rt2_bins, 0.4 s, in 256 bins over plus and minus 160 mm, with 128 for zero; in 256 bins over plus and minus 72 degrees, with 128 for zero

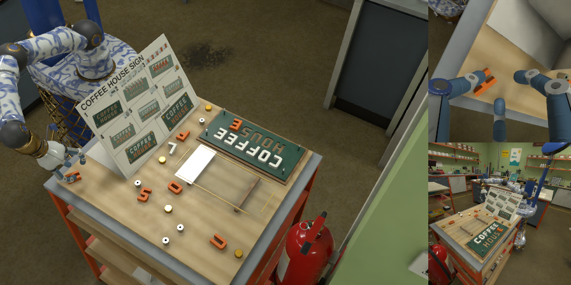R 372 -432 73, 21 38 -90, 98 -2 21, 46, tips 0 -31 147, 27 15 147, -27 16 147. Base. Camera 1167 -861 1209, -33 53 -79, 84 54 1

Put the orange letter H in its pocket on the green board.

0 125 127 103 128 128 128 173 128 128 128 128 128 128 128 128 128 128 128 128
